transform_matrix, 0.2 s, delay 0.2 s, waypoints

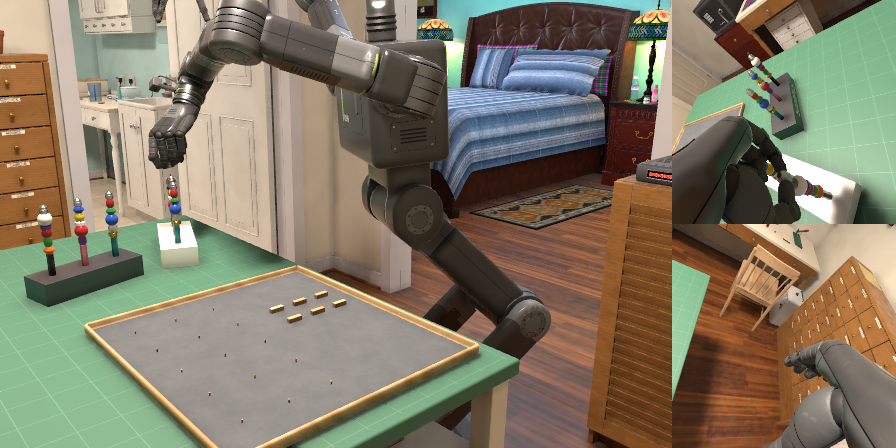R 417 -371 478, 0 0 -100, 100 0 0, 96, tips 15 -12 123, 21 106 124, 4 106 125, -13 107 122, -28 104 102. L 480 -15 163, 0 0 -100, -62 -78 0, 2, tips 18 -34 106, 18 -57 107, 7 -45 63, -10 -43 56, -22 -42 50. Base. Camera 479 1350 423, -24 -93 -28, -97 26 -1
right matrix: -0.001 1.000 0.002 0.417 1.000 0.001 0.003 -0.371 0.003 0.002 -1.000 0.478; gripper: 0.096; thumb: 0.015 -0.012 0.123; index: 0.021 0.106 0.124; middle: 0.004 0.106 0.125; ring: -0.013 0.107 0.122; little: -0.028 0.104 0.102
left matrix: 0.784 -0.621 -0.004 0.480 -0.621 -0.784 0.003 -0.015 -0.005 0.000 -1.000 0.163; gripper: 0.002; thumb: 0.018 -0.034 0.106; index: 0.018 -0.057 0.107; middle: 0.007 -0.045 0.063; ring: -0.010 -0.043 0.056; little: -0.022 -0.042 0.050
base: 0.000 0.000 0.000

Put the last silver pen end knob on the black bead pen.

right matrix: 0.000 1.000 -0.001 0.417 1.000 0.000 0.002 -0.371 0.002 -0.001 -1.000 0.478
left matrix: 0.784 -0.621 -0.004 0.478 -0.621 -0.784 0.003 -0.013 -0.005 0.000 -1.000 0.162; gripper: 0.000; thumb: 0.018 -0.038 0.104; index: 0.019 -0.051 0.104; middle: 0.007 -0.044 0.064; little: -0.021 -0.040 0.052
